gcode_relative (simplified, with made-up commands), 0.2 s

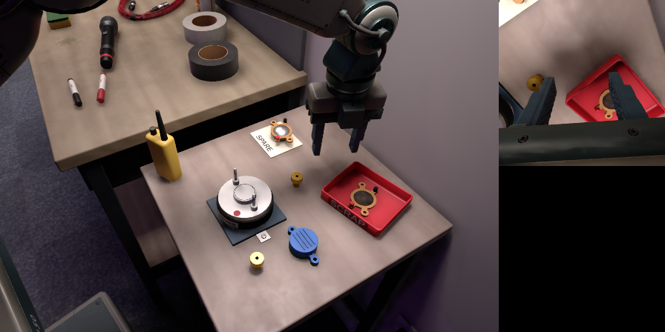R 687 -144 77, 0 1 -100, 81 -59 0, 56. Base. Camera 281 -396 511, 44 53 -73, 75 -66 -2

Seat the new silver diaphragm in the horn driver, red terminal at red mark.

G91 G1 X2.2 Y42.4 Z5.6 A-0.1 B-0.1 C7.0 S55.7
